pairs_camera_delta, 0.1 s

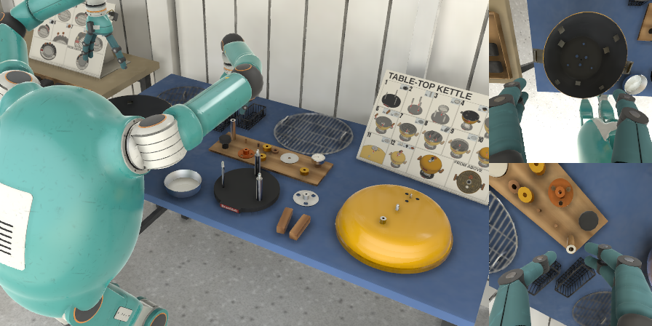R -37 -173 1775, 0 83 56, -96 15 -22, 42, tips 0 -30 145, 12 29 147, -12 29 146. L -437 -324 1658, 1 82 57, 86 29 -42, 126, tips 0 75 145, 12 -74 147, -12 -74 147. Base. Camera 987, -1 -82 -57

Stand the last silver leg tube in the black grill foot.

R: position x=+0 y=-1 z=+4 rotation rx=+0.4 ry=+0.6 rz=+0.0 grip=-1 thumb thumb_x=+0 thumb_y=+0 thumb_z=+0 index index_x=+0 index_y=+0 index_z=+0 middle middle_x=+0 middle_y=-1 middle_z=+0 | L: position x=+0 y=+0 z=+0 | base forward=+0 left=+0 turn_left=+0.0
